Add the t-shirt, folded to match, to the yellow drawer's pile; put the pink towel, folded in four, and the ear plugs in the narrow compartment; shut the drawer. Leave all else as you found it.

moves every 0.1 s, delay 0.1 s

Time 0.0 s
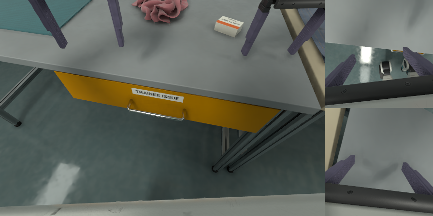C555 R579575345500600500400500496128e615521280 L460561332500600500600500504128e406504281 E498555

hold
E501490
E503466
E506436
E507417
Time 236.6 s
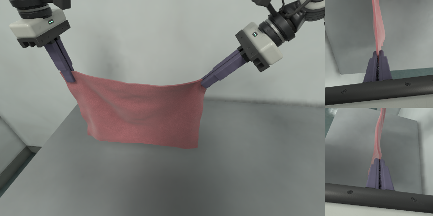C540 R530565345435575513510491599002e615533277 L432568354505600507491508401003e402517281 E500540

R489513512502500501500 L487513513503500501500
R489513511502500500500 L487512512
R490512511502500500500 L488513511502500500500
R490513509502500500500 L489513510
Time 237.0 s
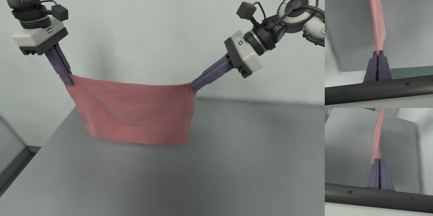C540 R525571350434574514510489599002e611535280 L426573360505599510490511401003e402521282 E500540

R491513507502500500500 L490513508502500500500
R492513505502500500500 L491512505502500500500
R492513501502500500500 L491513501502500500500
R493514496502500500500 L492514496503500500500
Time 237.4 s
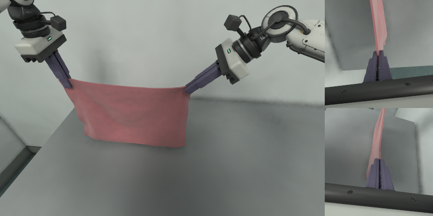C540 R521576352434574516509487599002e609538282 L422579362505599513491513401003e400524282 E500540

R494515490502500500500e508502494 L493514491503500500500
R495515485503500500500 L495515485502501500500
R497514480 L497515480502501499500
R497515477502500500500 L497516477502500499500
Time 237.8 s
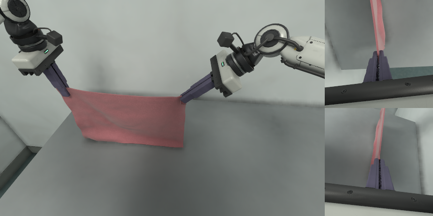C540 R518584348435573519510483598002e614540279 L419587358505599516490517402003e390527275 E500540

R497516475 L497515476
R497516474501500500500 L497515475501500500500
R498515474 L497515474e482504478
R498515473 L497515473
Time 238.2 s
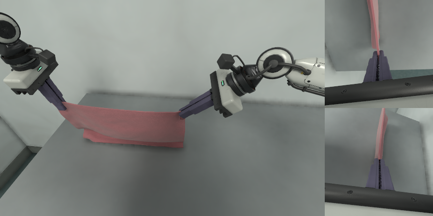C540 R517590337435573521510481598002e619542273 L418593347505598519490519402003e381530265 E500540

R497515473499500500500 L497515472499500500500
R497515473498500500500e508501492 L497516472498500500500
R497516472497499500500e507500492 L497516472497500500500
R497515472497499500500 L497515472497500500500
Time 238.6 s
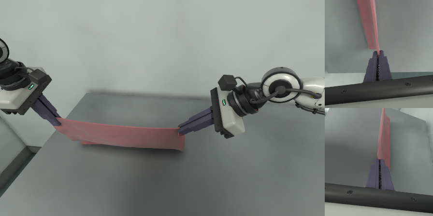C540 R516597325434573519510483598002e623542269 L417600335505598517490518402003e375532257 E500540

R497515472497500500500 L497515472497500500500
R498515472497500500500 L497515472496500500500
R498515472497499500500 L497515472496500500500
R497515472496499500500 L497515472496501500500
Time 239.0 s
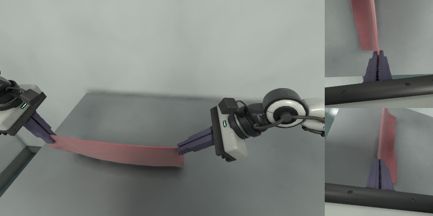C540 R515603312434574516510487599002e625545266 L415606322505599512491513401003e371536250 E500540

R497515473496500500500 L497515472496501500500
R497514474497500501500 L497514473497500501500
R497513475497500501500 L498513476497500501500
R498512477497500500500 L498512478497500500500
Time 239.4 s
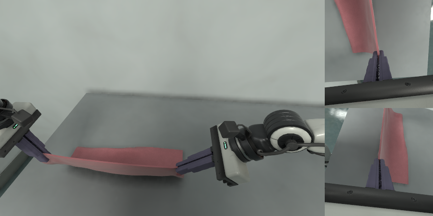C540 R514610300434574512510493599002e627547264 L414613310504600508490508401003e369539243 E500540

R498510482497500500500 L498510481497500500500
R498507486e501499499 L498507485497500500500
R499505489e499499500 L499505490
R500503493499500500500 L499504493498500500500
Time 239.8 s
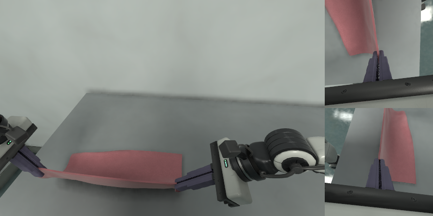C540 R513614293434574510510496599002e627548263 L413617303504600504490505401003e367540239 E500540

R500502496 L500502496
L500501498
hold
hold
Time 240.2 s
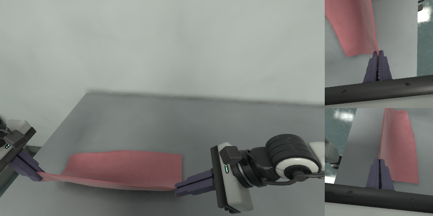C540 R513614292434574510510496599002e627548263 L413617301504600503490504401003e367540239 E500540

hold
E507505
E528520
E556540
E574553
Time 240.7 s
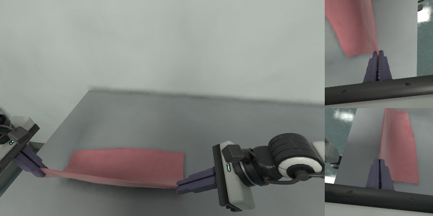C543 R517613291434574514516496599002e630547255 L418616307504600503484504401003e368539247 E504543

E570550
E547533
hold
hold
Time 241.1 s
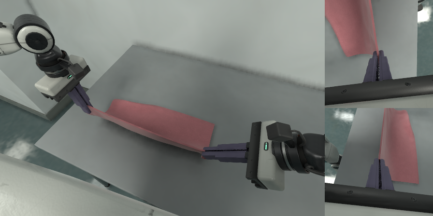C554 R535608287441574531543496590002e633542221 L444611329505600502457504410003e380534285 E520554

hold
hold
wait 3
L500499500
R500499501 L500498501
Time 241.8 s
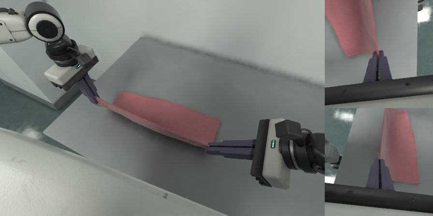C555 R535608286441574532544496590002e633542220 L445611330505600502457504410003e380534287 E520554

R501498502 L501498502
R501496503 L502497503
R502495503 L502495504
R502493505 L502492505501500500500e502494502
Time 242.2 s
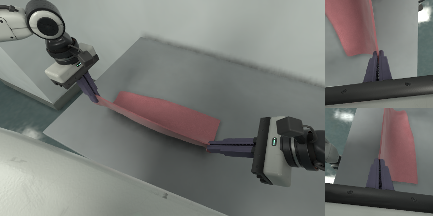C555 R536607287441574532544496590002e633541220 L446610331505600502457503410003e381534288 E520554

R503491507501500500500 L503490506
R504489508 L505488508
R506486510501500499500 L505487511500500500500
R507483513 L506484513
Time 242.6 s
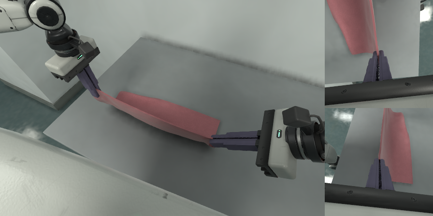C555 R537602291441574533544495590002e633540220 L447605335505600503457505410003e383531290 E520554

R506482514 L507481514501500499500
R507480516501500500500 L508480516
R508478516502500499500 L508479517501500499500
R509477517 L508477518502500500500
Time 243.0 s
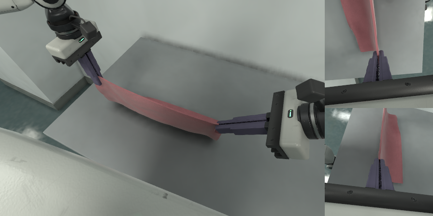C555 R541593298442574534544493590002e632536222 L451596342506600504457507410003e386529294 E520554

R509477519501500500500 L509476518
R509477519502500500500 L509477518501501500500
R509477519502500499500 L509477519501500499500
R509477519 L509477519502500499500e513487509
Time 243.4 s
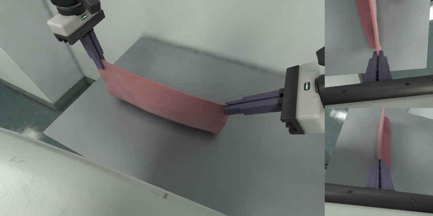C555 R545583306443574535544491590002e632534225 L455586350507600506457508410003e392525299 E520554

R509478519501500499500e497489508 L509478519
R509479518502500500500 L510479519502500499500
R510480518 L510480519
R509481519501500499500 L509481519
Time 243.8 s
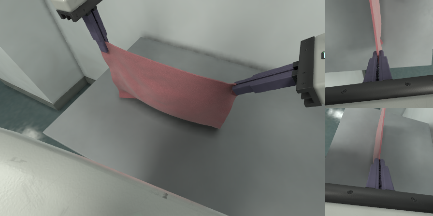C555 R549573314443574537544489589002e630530228 L459576358508599508457511410003e398520303 E520554

R509482519501500499500 L509482518501500500500
R509484518502500499500 L509484518502500500500
R509485518 L509485518
R509486518 L508486518
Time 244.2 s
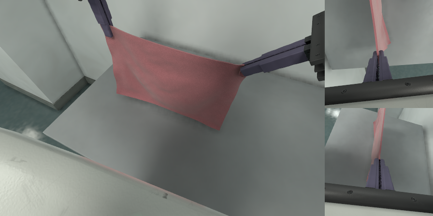C555 R552566322444574538543487589002e628528233 L463569366508599510457512411003e406517307 E520554

R509488518 L508488518501500499500
R508490518501500500500 L508490518502500499500
R508491517 L508492517
R508493516 L508493517
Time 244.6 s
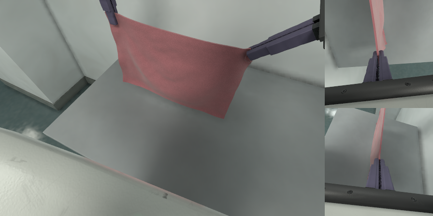C555 R556561330444573538543487589002e626527238 L466564374509599511457513411003e413515311 E520554

R508494516501500499500 L508494516
R508496516 L508495516
R507496514 L507496515
R507497513 L506497514e517495504
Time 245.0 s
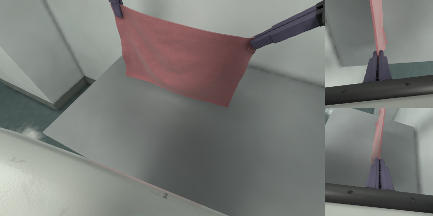C555 R560559337444574538543486589002e623526242 L470562381509599510457513411003e422514314 E520554

R506498512 L506498512
R505499511 L505499511
R504499509 L505500509
R504499508 L504499508
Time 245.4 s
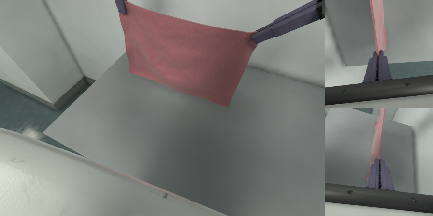C555 R562559342444574538543486589002e621526246 L472562385509599511457514411003e429513315 E520554

R504499506 L503499506
R502499505 L502499505
R501500504 L502499504
R501500502 L501499503
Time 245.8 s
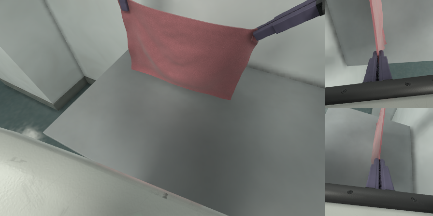C555 R563559344444574538543486589002e619526247 L473561388509599511457514411003e433513316 E520554

R502500501 L501500502
hold
hold
hold
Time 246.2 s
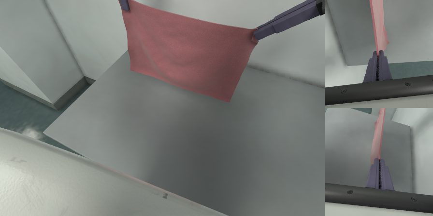C555 R563559344444574538543486589002e619526247 L474561388509599511457514411003e434513316 E520554

hold
hold
R500499500
hold
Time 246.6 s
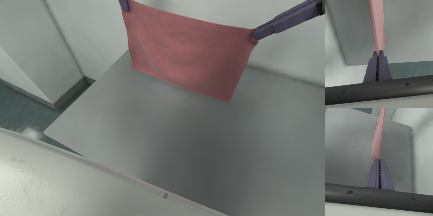C555 R563559344444574538543486589002e619526247 L473561388509599511457514411003e434513316 E520554

hold
hold
hold
hold
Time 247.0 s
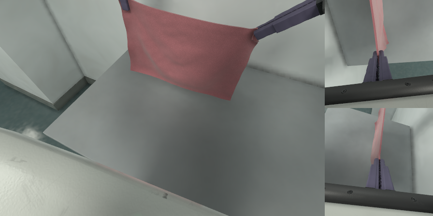C555 R563559344444574538543486589002e619526248 L473561388509599511457514411003e434513316 E520554

hold
hold
hold
hold
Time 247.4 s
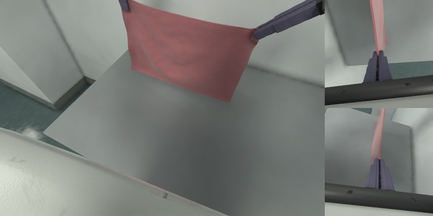C555 R563559344444574538543486589002e619526248 L473561388509599511457514411003e434513316 E520554

hold
hold
hold
hold
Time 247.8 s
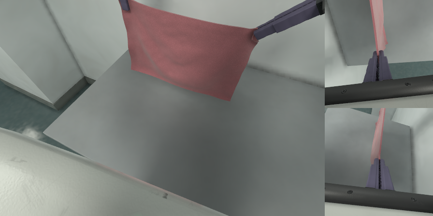C555 R563559344444574538543486589002e619526248 L473561388509599511457514411003e434513316 E520554

hold
hold
hold
hold
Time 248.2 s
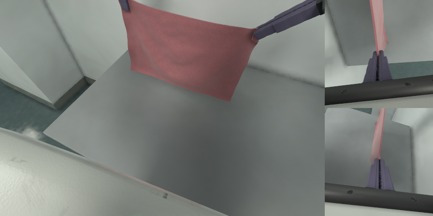C555 R563559344444574538543486589002e619526248 L473561388509599511457514411003e434513316 E520554

hold
hold
hold
hold
hold
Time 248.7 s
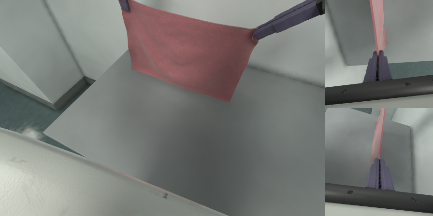C555 R563559344444574538543486589002e619526248 L473561388509599511457514411003e434513316 E520554

hold
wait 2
R500501499
L500501499
R499503498 L499504498
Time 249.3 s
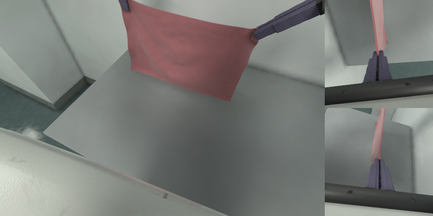C555 R563559344444574538543486589002e619526247 L473562388509599511457514411003e433513316 E520554

R498506496 L498506497
R497510494501500500500 L497510495501500499500
R497513493 L496513493
R496516491501500500500e507503490 L495516491501500499500
